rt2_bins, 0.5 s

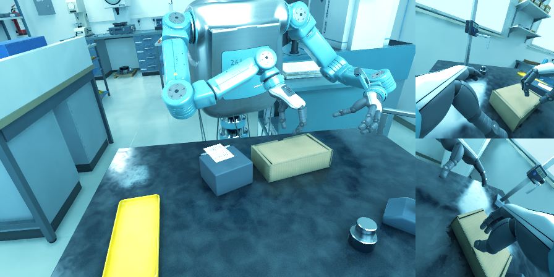R 425 16 106, 0 0 -100, 92 38 0, 29, tips 15 25 124, 21 69 125, 4 69 125. L 484 178 112, -16 -83 -54, -96 26 -13, 96, tips 15 26 115, 21 -120 115, 4 -120 116. Base. Camera 1023 -439 477, -84 25 -48, 32 94 -8

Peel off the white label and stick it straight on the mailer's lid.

0 129 128 160 128 128 128 178 128 128 128 128 128 128 128 128 128 128 128 160 128 129 128 0 128 128 128 128 128 128 128 128 128 128 128 128
